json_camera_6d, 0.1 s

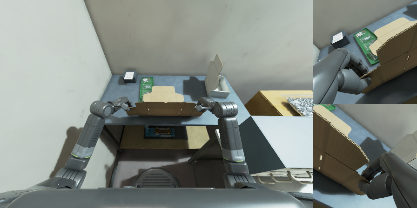R 274 34 675, -5 51 86, 0 -86 51, 0, tips 15 40 123, 20 53 125, 5 53 125, -12 51 122, -27 50 109. L -168 29 679, 30 50 81, -7 86 -50, 0, tips 15 -40 124, 21 -54 125, 4 -54 125, -12 -51 122, -28 -52 109. Base. Head 0 50. Camera 664, 0 -64 -77
{"right": {"position": [0.274, 0.034, 0.675], "rotation": [-0.999, -0.026, -0.043, 0.000, -0.860, 0.510], "gripper": 0.000, "thumb": [0.015, 0.040, 0.123], "index": [0.020, 0.053, 0.125], "middle": [0.005, 0.053, 0.125], "ring": [-0.012, 0.051, 0.122], "little": [-0.027, 0.050, 0.109]}, "left": {"position": [-0.168, 0.029, 0.679], "rotation": [0.951, -0.094, -0.295, -0.070, 0.863, -0.500], "gripper": 0.000, "thumb": [0.015, -0.040, 0.124], "index": [0.021, -0.054, 0.125], "middle": [0.004, -0.054, 0.125], "ring": [-0.012, -0.051, 0.122], "little": [-0.028, -0.052, 0.109]}, "base": [0.000, 0.000, 0.000], "head": [0.000, 0.872]}

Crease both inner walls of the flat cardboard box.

{"right": {"position": [0.273, 0.059, 0.668], "rotation": [-0.999, -0.016, -0.043, 0.000, -0.935, 0.356], "gripper": 0.000, "thumb": [0.016, 0.054, 0.118], "index": [0.020, 0.045, 0.122], "middle": [0.005, 0.051, 0.124], "ring": [-0.012, 0.049, 0.121], "little": [-0.027, 0.051, 0.109]}, "left": {"position": [-0.169, 0.054, 0.673], "rotation": [0.950, -0.035, -0.311, -0.078, 0.936, -0.342], "gripper": 0.000, "thumb": [0.015, -0.055, 0.118], "index": [0.020, -0.046, 0.122], "middle": [0.004, -0.052, 0.124], "ring": [-0.012, -0.049, 0.121], "little": [-0.028, -0.051, 0.109]}, "base": [0.000, 0.000, 0.000], "head": [0.000, 0.872]}
